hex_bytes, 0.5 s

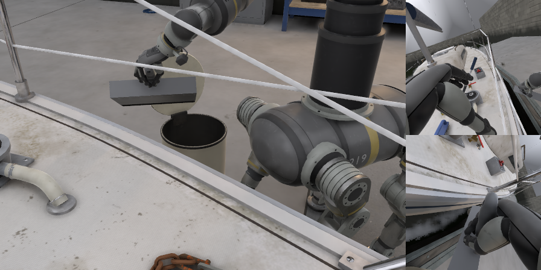R -143 428 966, -3 96 29, -100 -3 0, 3, tips 13 31 103, 18 41 104, 4 53 104, -10 54 101, -23 46 92. L 75 45 561, -18 84 51, 91 35 -24, 81, tips 13 10 103, 18 -89 104, 3 -89 105, -11 -90 102, -24 -88 86. Camera 527, 0 52 85, 100 0 0

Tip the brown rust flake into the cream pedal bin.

3AC82F7E283FC0C80EFFF8008008007FA810807800800800800800800800800800800800800800800800000800800800800800800800800800800800800800800800
